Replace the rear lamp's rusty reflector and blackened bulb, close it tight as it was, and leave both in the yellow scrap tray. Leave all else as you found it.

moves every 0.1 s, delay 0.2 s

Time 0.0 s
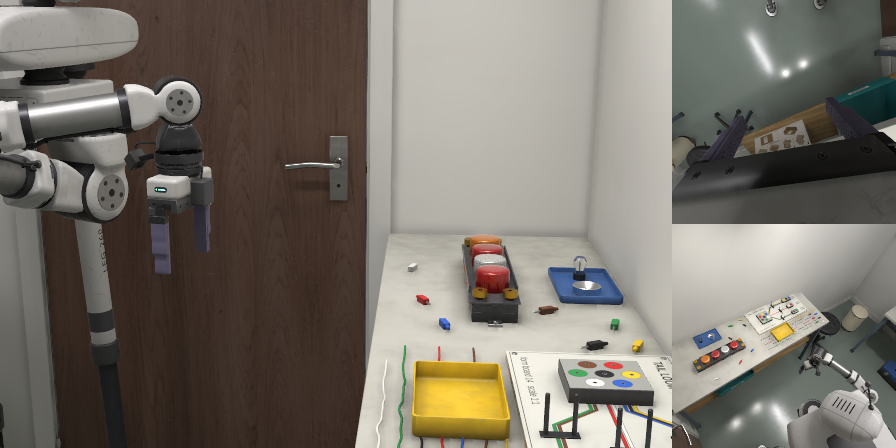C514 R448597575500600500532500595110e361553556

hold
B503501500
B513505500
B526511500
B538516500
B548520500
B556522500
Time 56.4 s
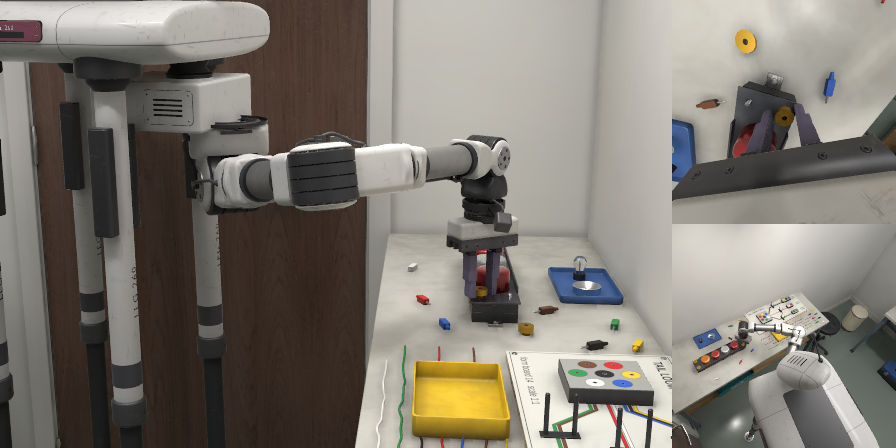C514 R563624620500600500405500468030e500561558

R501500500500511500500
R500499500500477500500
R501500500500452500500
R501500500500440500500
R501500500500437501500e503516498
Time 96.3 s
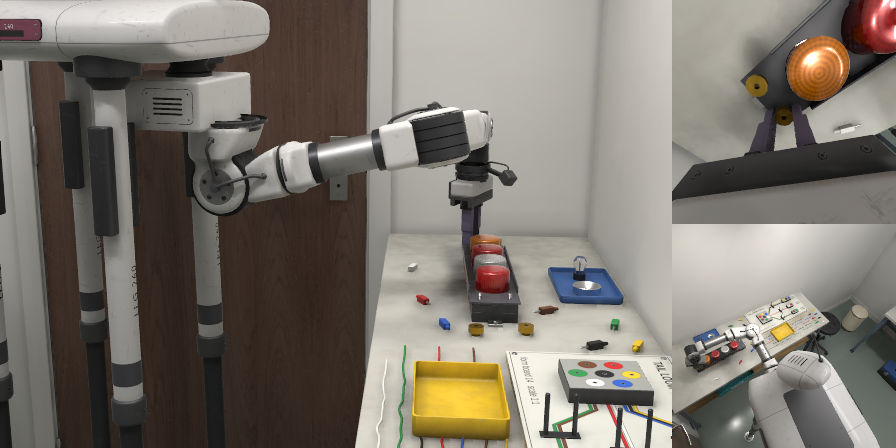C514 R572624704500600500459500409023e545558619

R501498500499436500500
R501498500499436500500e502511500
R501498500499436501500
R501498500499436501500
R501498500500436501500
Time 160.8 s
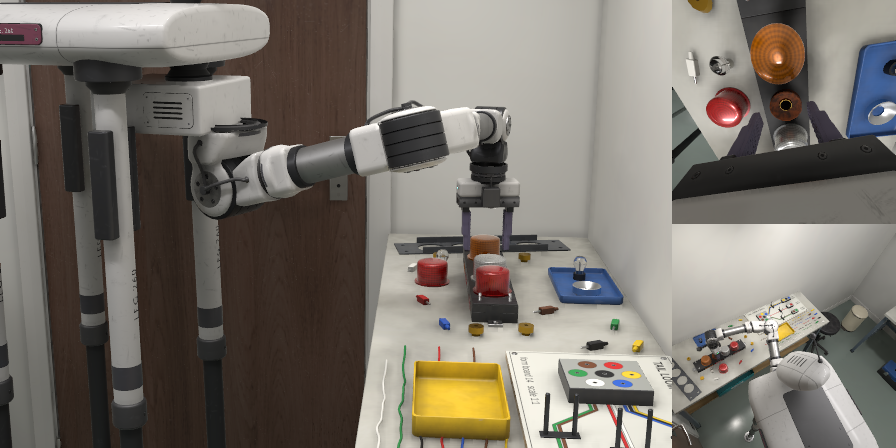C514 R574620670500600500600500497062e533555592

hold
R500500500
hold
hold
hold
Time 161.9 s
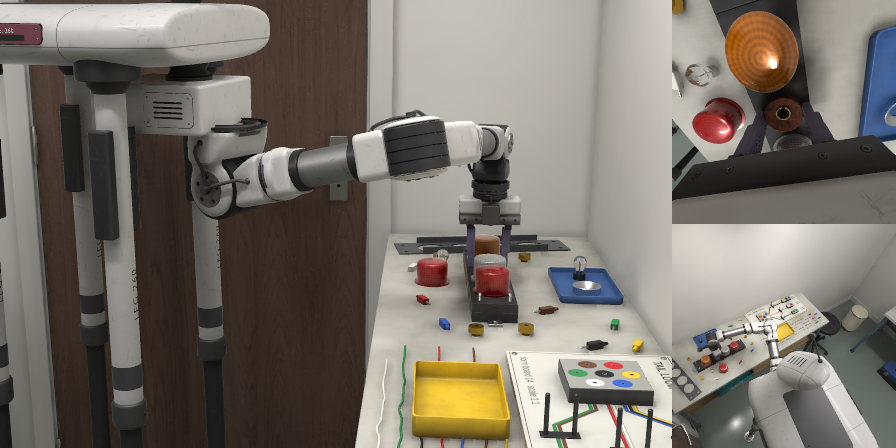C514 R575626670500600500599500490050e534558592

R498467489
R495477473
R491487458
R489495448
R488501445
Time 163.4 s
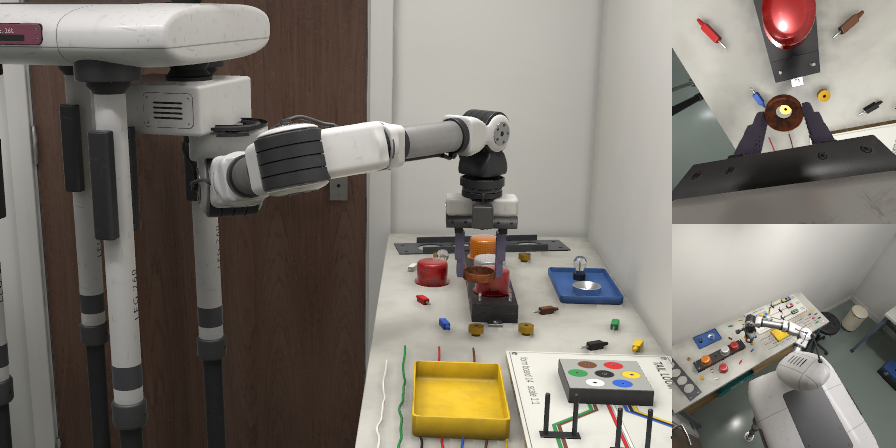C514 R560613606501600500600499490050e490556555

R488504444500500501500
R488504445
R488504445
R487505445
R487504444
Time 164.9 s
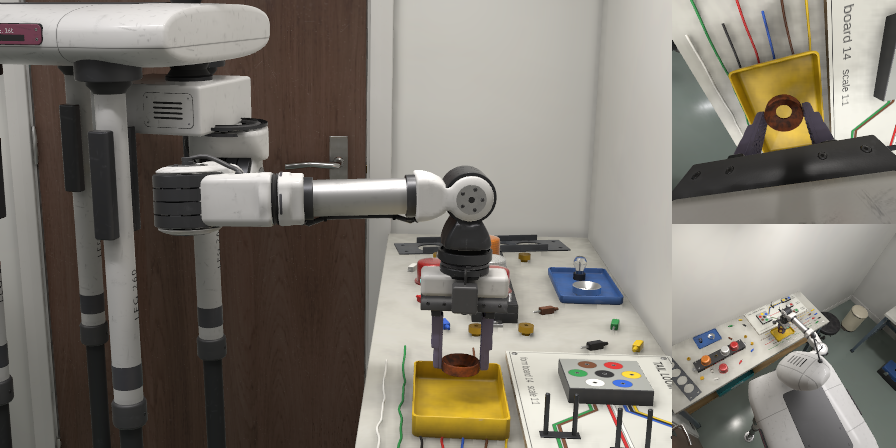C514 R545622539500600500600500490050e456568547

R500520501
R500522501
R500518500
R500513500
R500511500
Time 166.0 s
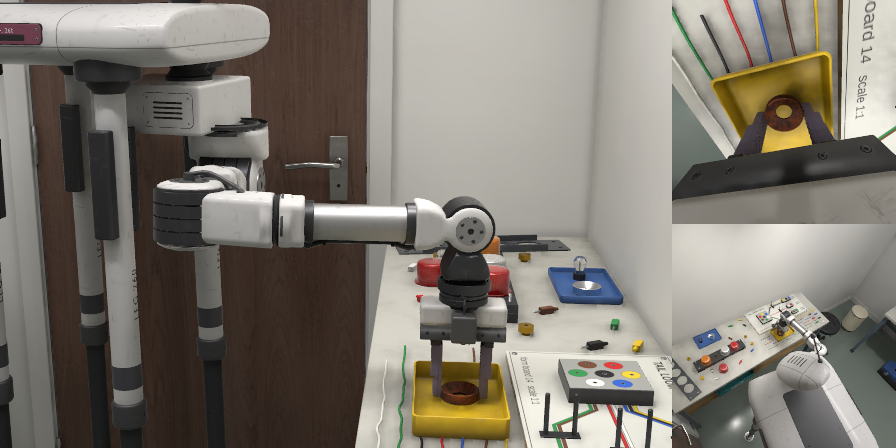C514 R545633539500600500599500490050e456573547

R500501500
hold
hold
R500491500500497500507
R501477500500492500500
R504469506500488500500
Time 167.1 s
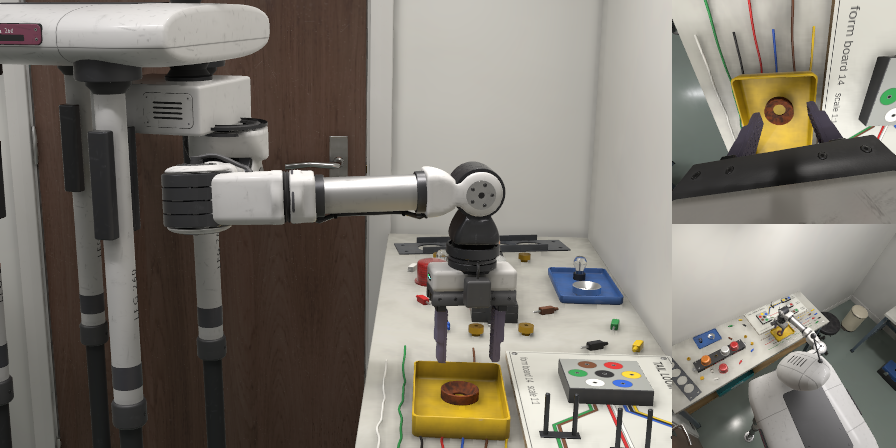C514 R549621546500600500599500511062e460567547

R531504551501484500500
R531504551500484500500
R532503550500485500500
R532503550500485500500
R531503550500484500500
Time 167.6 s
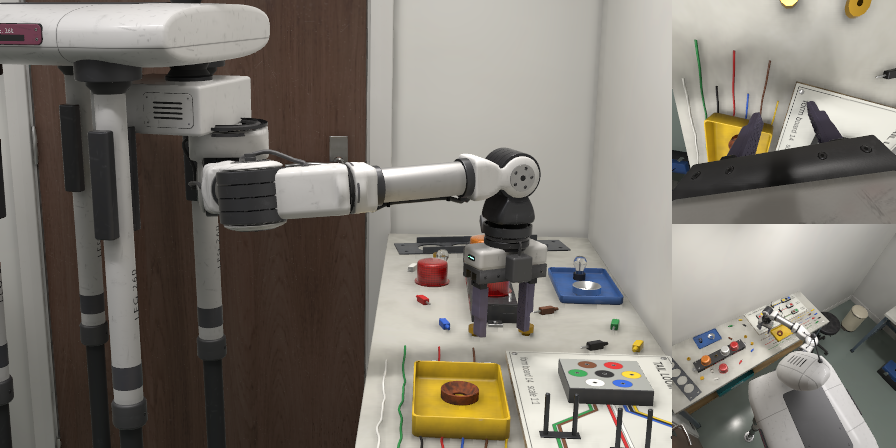C514 R565621571499600500592500540062e479567550

R531503551500484499500
R531503551501484499500
R531503550501484500500
R531503550500484500500
R532503550500485500500
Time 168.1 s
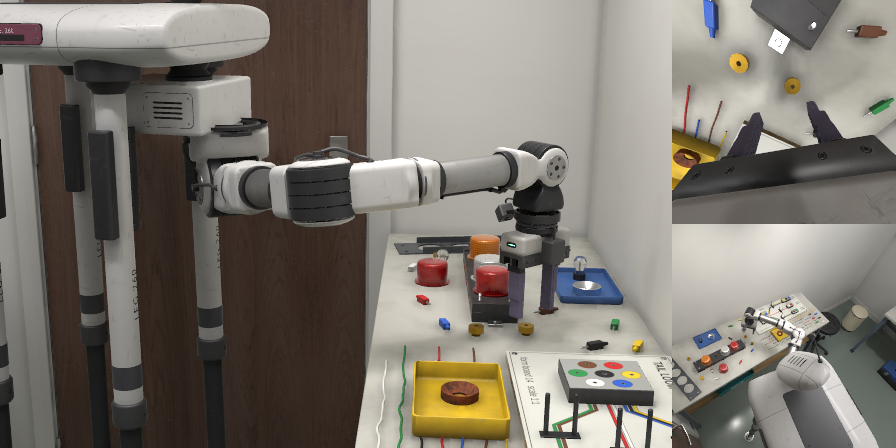C514 R581623597500600500577500564062e502567558

R531503550500485500500
R531503550500484499500
R531503551500484499500
R531503551500484499500
R531504550500484500500
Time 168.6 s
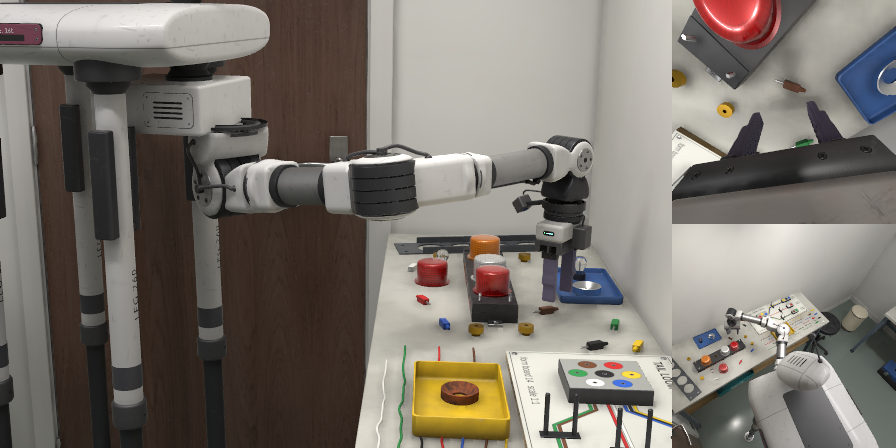C514 R596624620499600500559501581062e523569574

R531504550500482500500
R528505545500480500500
R522506536500476499500
R515506522501480499500
R507503510501489499500
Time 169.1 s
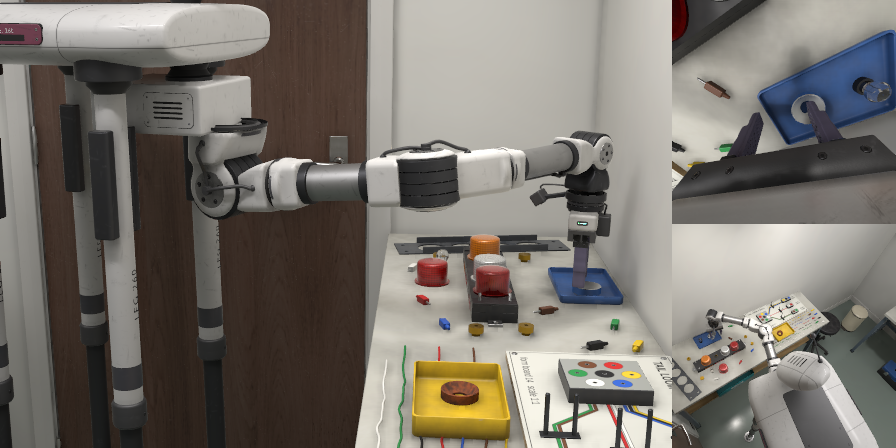C514 R614627648499600500528500596062e540571598

hold
hold
hold
hold
hold
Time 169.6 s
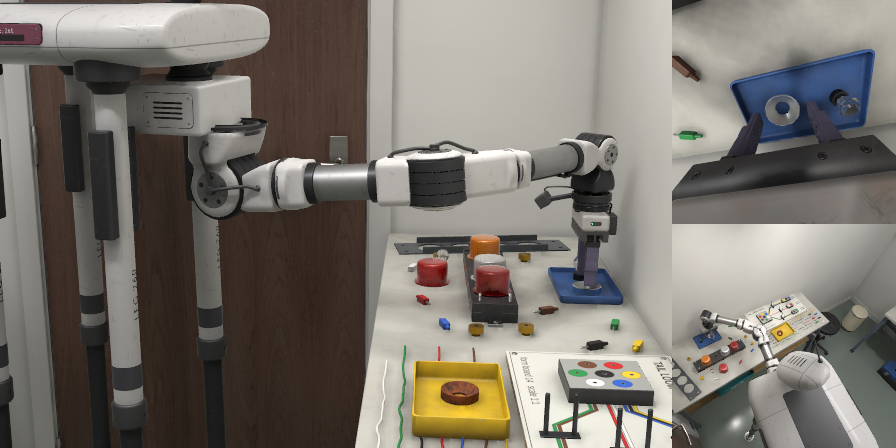C514 R618628654500600501509499600062e543572605

hold
R501509499
R502516497499500500485
R501514498
R501505499
R500500500
hold
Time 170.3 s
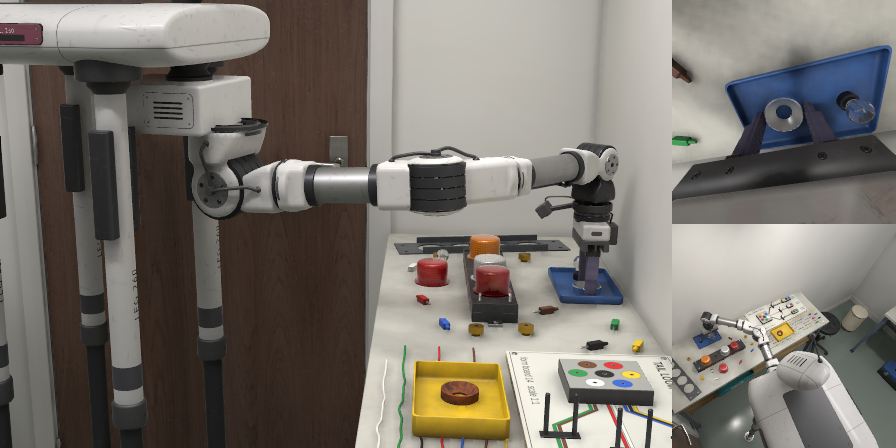C514 R618633653500600500509500600051e543574605

hold
R500484500500505500496
R499469501500510500500
R491462504500514500500
R480468508500518500500
R467476512500531500500
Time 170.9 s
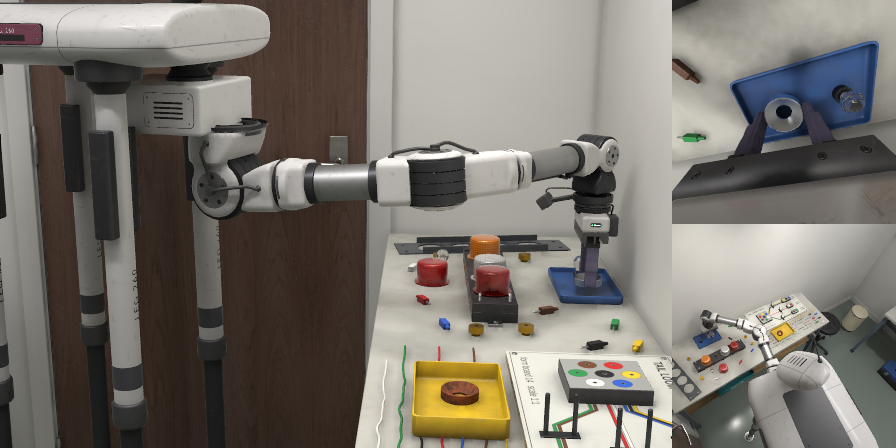C514 R618627653500600500516500599050e543571605

R457482516500544500500
R451487519500548499500e488490479
R448490521501547499500e489490482
R447493521501548500500e489487485
R449496520501548500500
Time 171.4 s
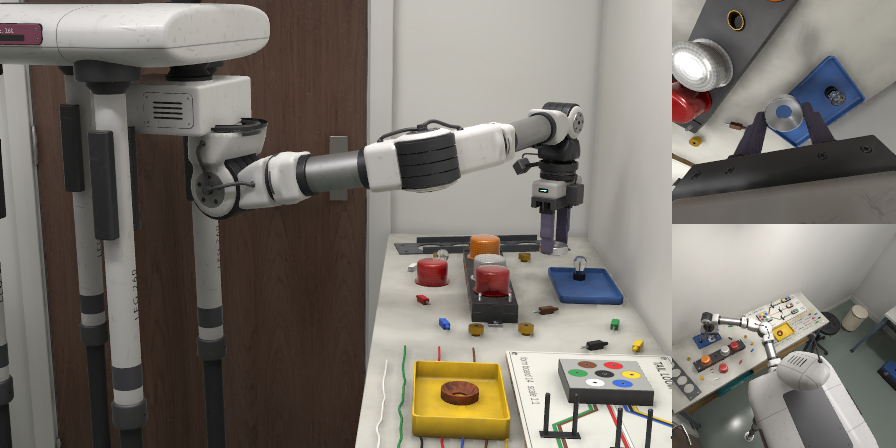C514 R601614660500600499568500573050e538563597

R456503518500543500500
R465511514500535500500
R479520509501525501500
R490525504501516501500
R497518501500508500500
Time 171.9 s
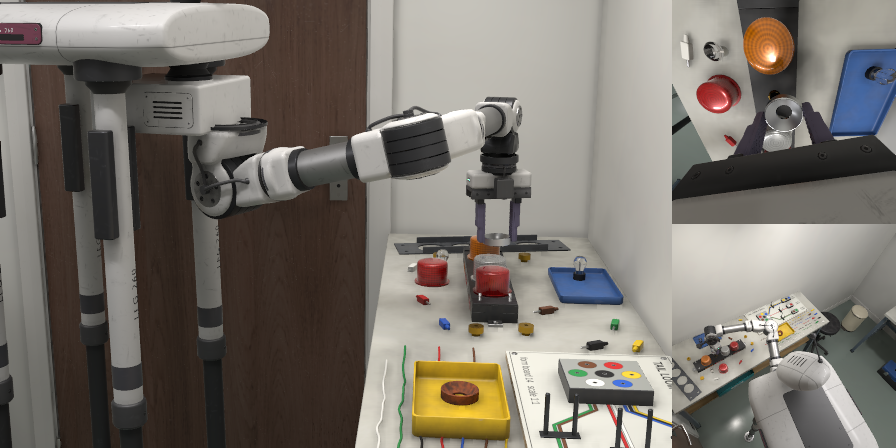C514 R577615669501600499600499505050e534557592

R500507500500503500500
hold
R500500500
R500501500
R500507499
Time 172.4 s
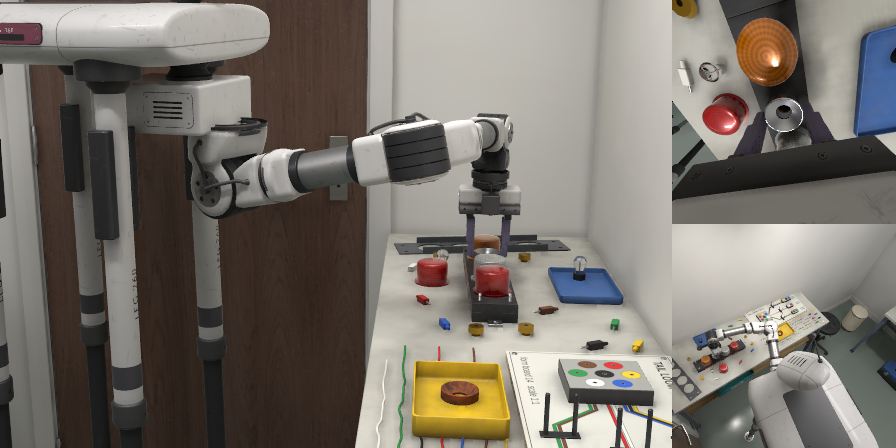C514 R574621670499600500600501490050e534560591

R500513498500500499500
R500515498
R500512499
R500507500
R500504500499500500505
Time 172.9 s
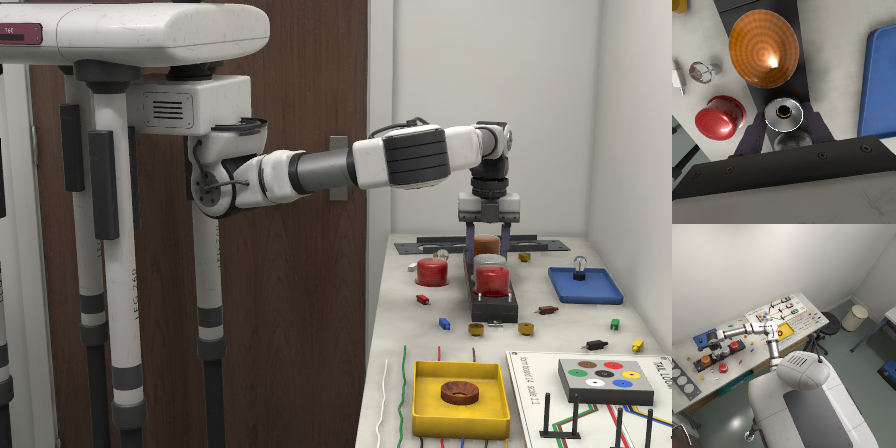C514 R574625670500600500600500490050e534561590

hold
hold
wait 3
R500500500
hold
hold
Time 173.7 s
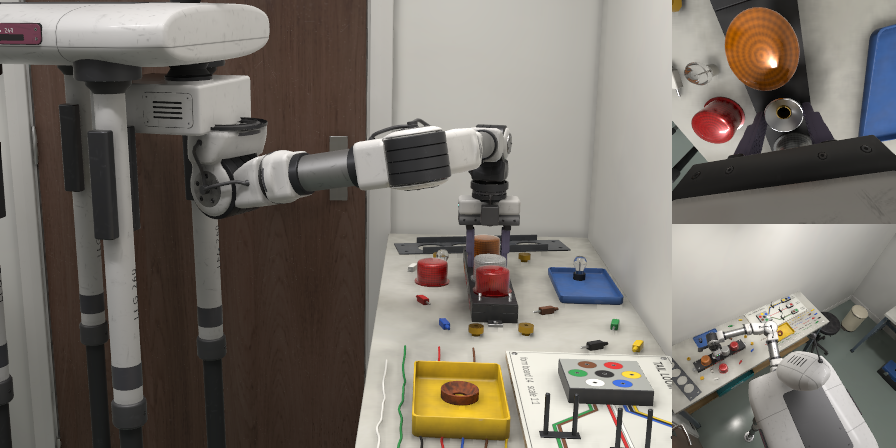C514 R574626670500600500600500490050e534562591

hold
R500500500500500500512
hold
hold
hold
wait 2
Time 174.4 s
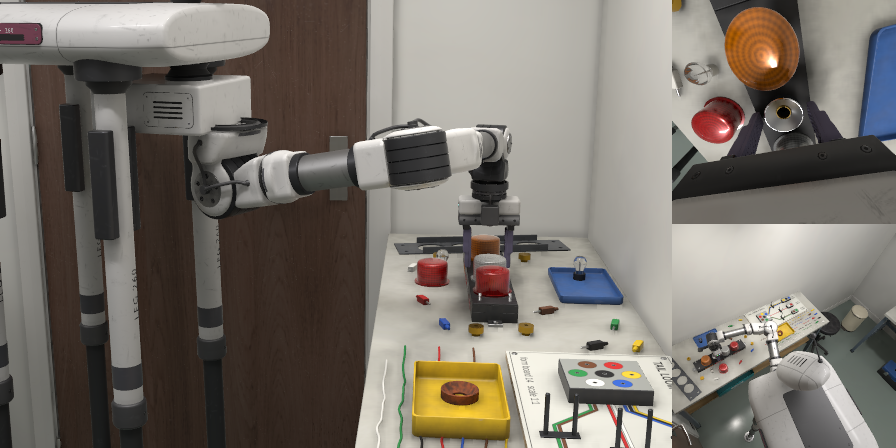C514 R574626670500600500600500490062e534562591

R500495500500498500500
R500483500500494500500
R498473502500490501500
R494470506500488501500
R490474511500482500475
R487483515500468500500
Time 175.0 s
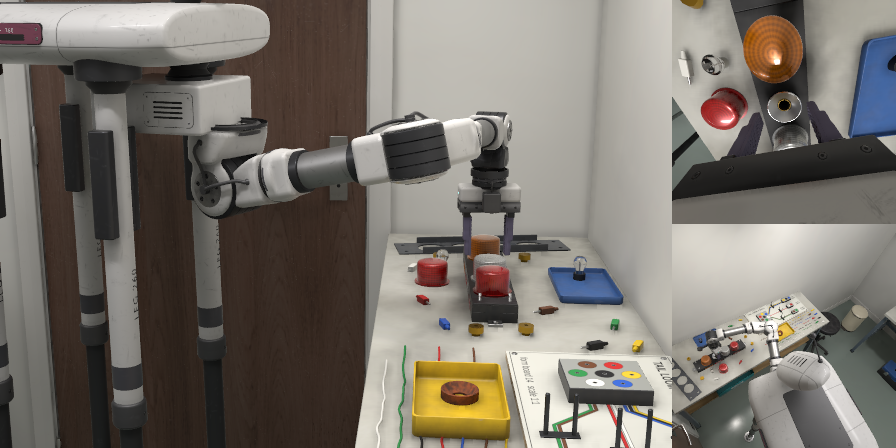C514 R574619670500600500600500500062e534559591

R483491518500455501500
R480497521500450501500
R479499523500449501500
R478502523500448501500
R480505521500450501500
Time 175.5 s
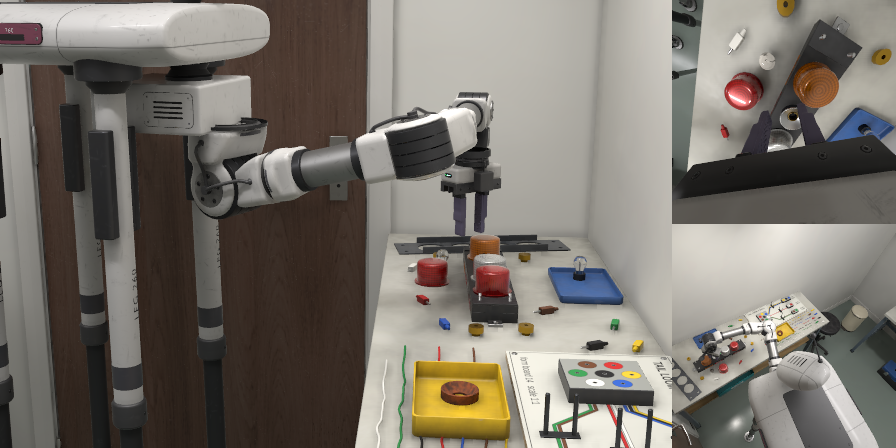C514 R566612679500600500578500562037e536558595

R482509519500455501500
R485514516500463500500
R489520510500473500500
R494521505500483500500
R498513502500492501500
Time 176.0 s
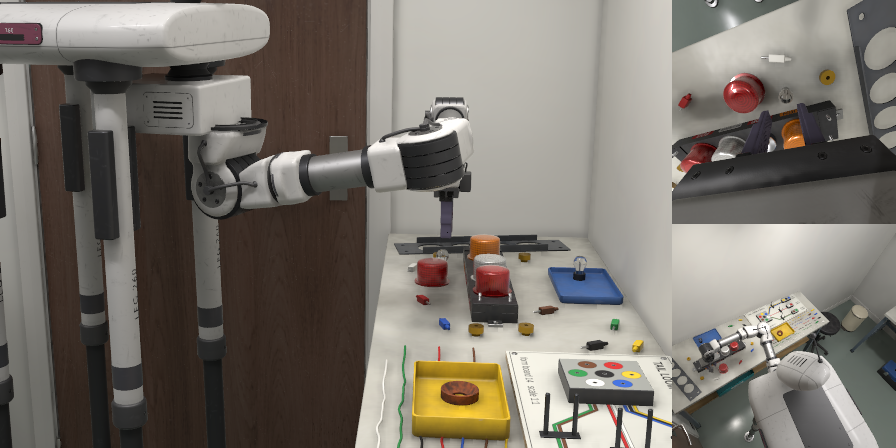C514 R557617689500600500511500599037e540564601

hold
hold
hold
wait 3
R500508500
R500515500500500499500
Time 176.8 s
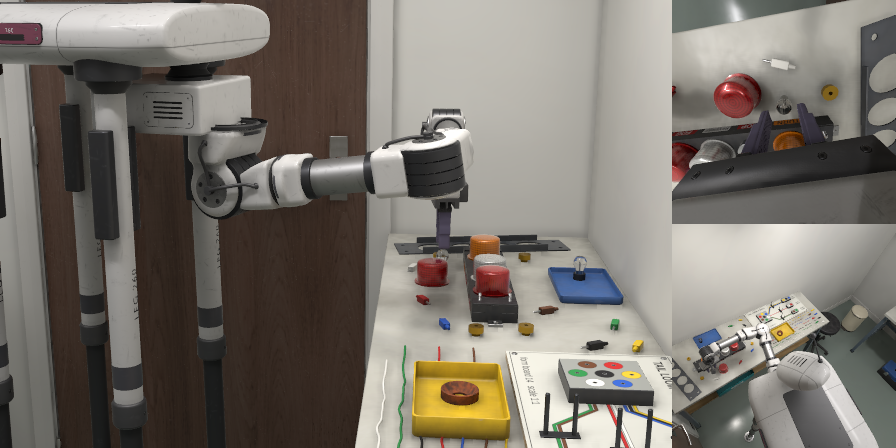C514 R556621690500600500501500600037e541567602

R500517500
R500513499
R500508500
hold
hold
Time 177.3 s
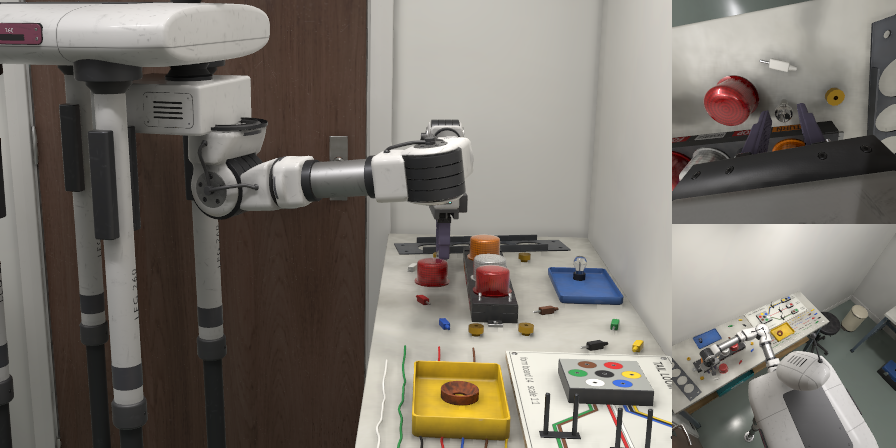C514 R556627689500600500501500600037e542570602

R500499500500500500482
hold
hold
hold
hold
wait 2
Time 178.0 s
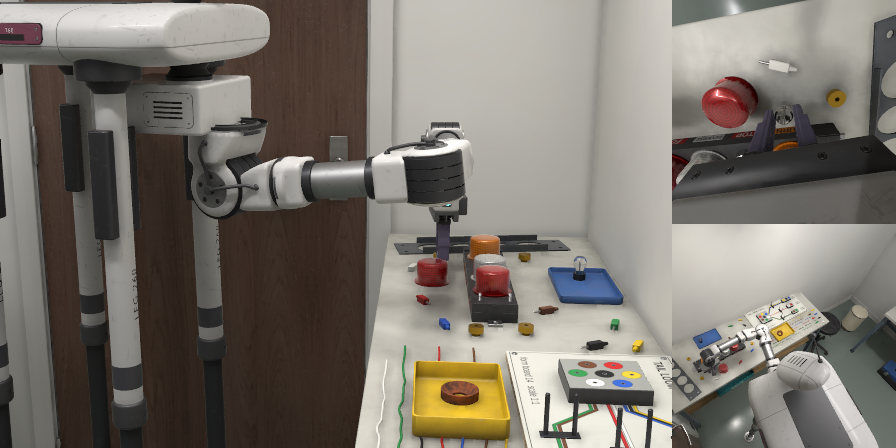C514 R556628690500600500501500600024e542570602

R500500500500500500494
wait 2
R500484500
R501467500
R502457499
R504458495
R513466486
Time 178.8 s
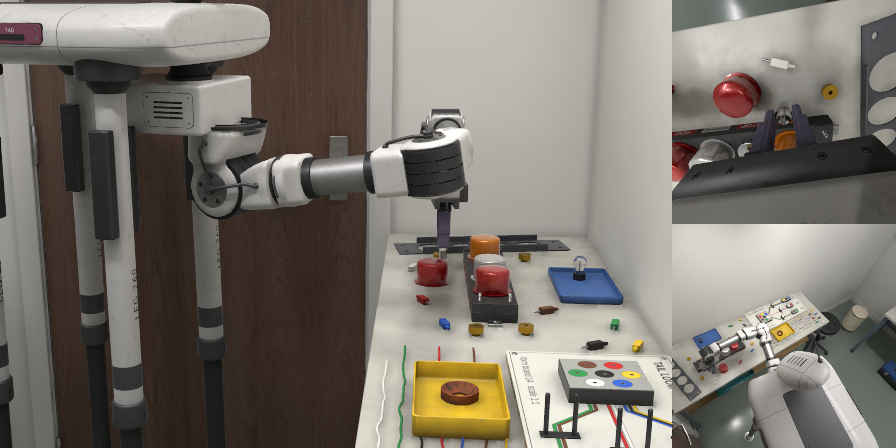C514 R556619689501600500501500600023e541567602

R524476475501501501500
R533488466
R536498463500500500500
R531509468e494512484
R522519477
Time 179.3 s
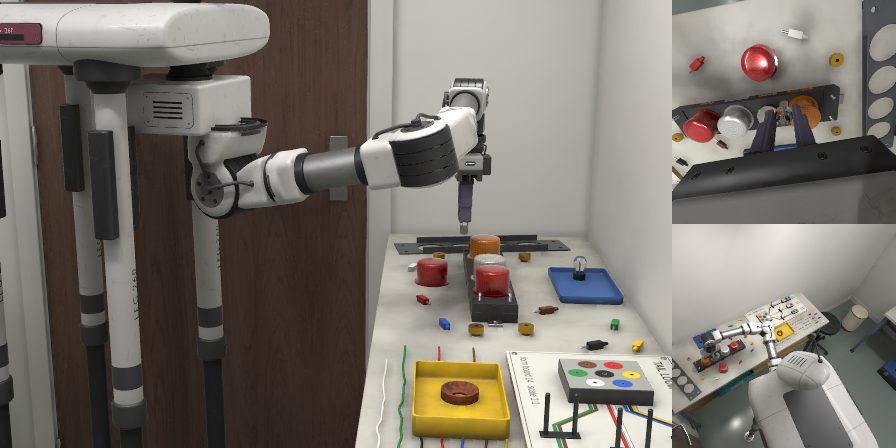C514 R567606678500600501502499600023e537561596

R512527488
R505528495
R500519499
hold
hold
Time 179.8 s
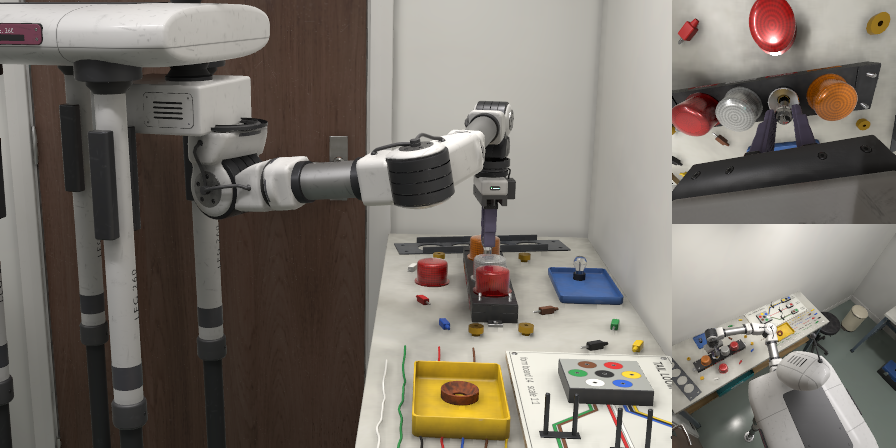C514 R575616670500600500501500600023e536568591

hold
R501501501
R501504501
R500506501
R500506500
R500505500
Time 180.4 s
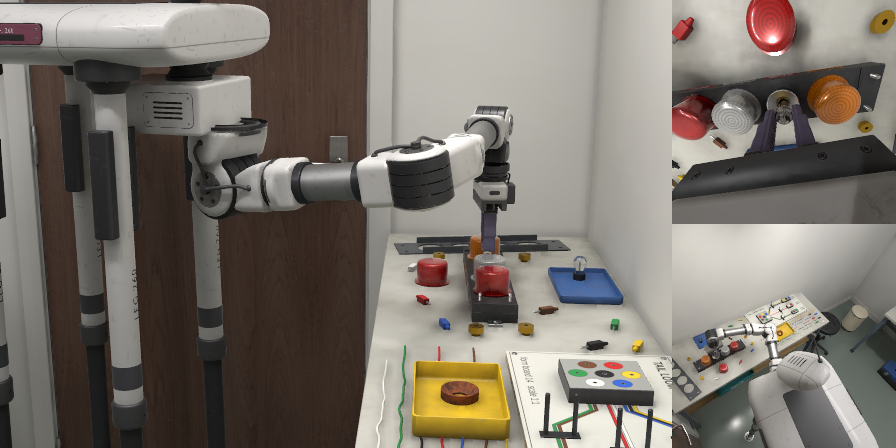C514 R575618670500600500501500600023e536569591

R500506500
R500506500
R500506500
R500506500
R500506500
